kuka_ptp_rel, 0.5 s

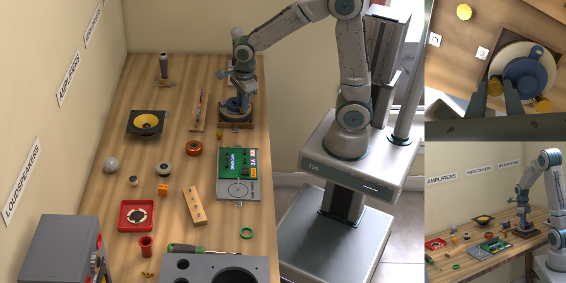R joints 72 7 -3 125 0 47 138, 157 -359 87, 0 -1 -100, -55 -83 1, 23. Torso joints 395. Base. Camera 1470 295 1153, -66 -39 -64, -51 86 0

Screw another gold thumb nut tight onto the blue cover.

PTP_REL {A1 0.01, A2 0.17, A3 0.00, A4 -0.22, A5 0.01, A6 0.39, A7 -0.05}
GRIP(38.1)
